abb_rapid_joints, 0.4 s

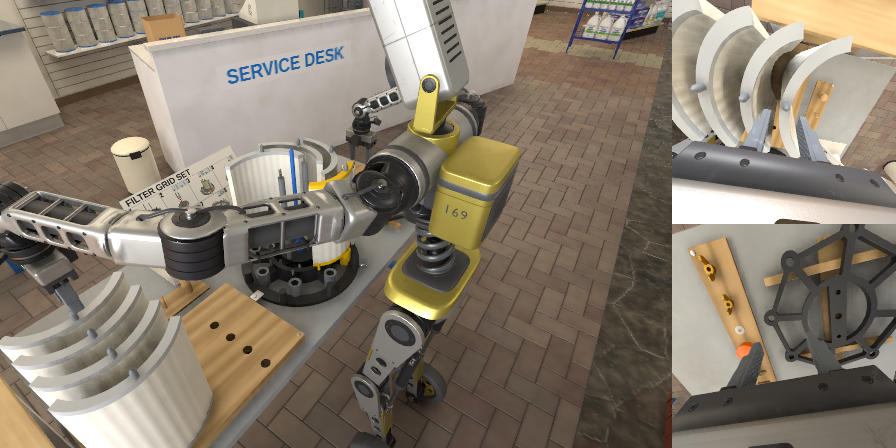R joints 89 55 -122 67 -77 60 -82, 486 -436 122, 0 0 -100, -100 -1 0, 60. L joints 115 69 -115 48 -82 95 68, 423 620 348, 0 0 -100, 100 0 0, 37. Torso joints 483. Base. Camera -227 696 887, 46 -62 -63, -81 -59 0
T_ROB_R: MoveAbsJ [88.6,54.8,-121.5,66.9,-76.6,60.0,-81.6], vmax, fine, tool0;
T_ROB_R: g_MoveTo 60.2;
T_ROB_L: MoveAbsJ [114.9,69.1,-114.9,48.5,-82.4,94.8,67.7], vmax, fine, tool0;
T_ROB_L: g_MoveTo 36.7;
Set_torso [482.6];
Set_base [0.0,0.0,0.0];

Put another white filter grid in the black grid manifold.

T_ROB_L: MoveAbsJ [112.9,68.7,-114.9,45.9,-81.7,93.3,66.0], vmax, fine, tool0;
Set_base [-0.1,-0.1,0.0];
